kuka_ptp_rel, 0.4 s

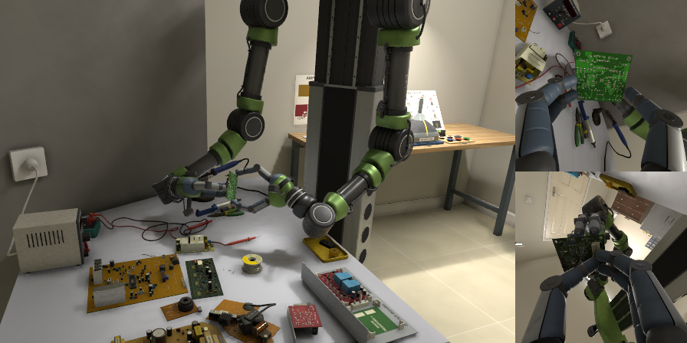R joints 14 4 61 109 -100 137, 396 -82 144, -42 91 7, -81 -33 -49, 0, tips 0 -11 143, 12 2 144, -12 2 145. L joints -9 -14 82 124 -91 30, 393 -40 157, 42 -91 -5, -43 -24 87, 67, tips 0 43 146, 12 -42 147, -12 -41 147. Torso joints 649. Base. Camera 1146 644 543, -73 -60 -31, -64 77 2

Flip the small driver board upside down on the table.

L: GRIP(59.8)
L: SET_thumb({thumb_x 0.0, thumb_y -2.4, thumb_z 0.0})
L: SET_index({index_x 0.0, index_y 1.3, index_z 0.0})
L: SET_middle({middle_x 0.0, middle_y 0.9, middle_z -0.1})
